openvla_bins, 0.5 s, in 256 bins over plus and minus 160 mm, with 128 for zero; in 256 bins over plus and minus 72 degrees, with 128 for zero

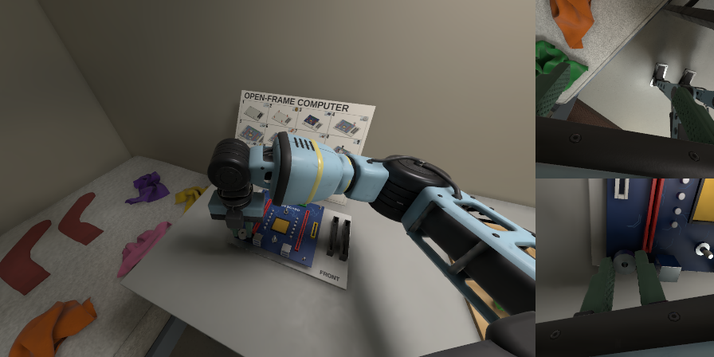R -63 132 447, 0 75 66, 100 5 -6, 23. L -491 219 264, 0 76 65, 99 -11 13, 110. Base. Camera 441, 0 -75 -66

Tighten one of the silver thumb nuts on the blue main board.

127 128 128 128 201 192 41 128 128 128 128 128 128 255 128 128 128
